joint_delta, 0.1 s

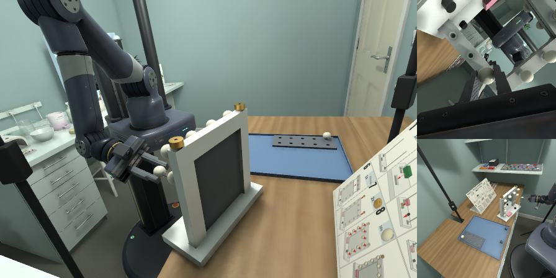R joints 58 55 114 102 74 37, 436 -206 179, 93 29 -23, -17 89 42, 28. Torso joints 580. Base. Camera 843 -413 454, -66 62 -43, 72 68 -12

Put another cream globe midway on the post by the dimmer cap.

R469572455560507507472 B500500500
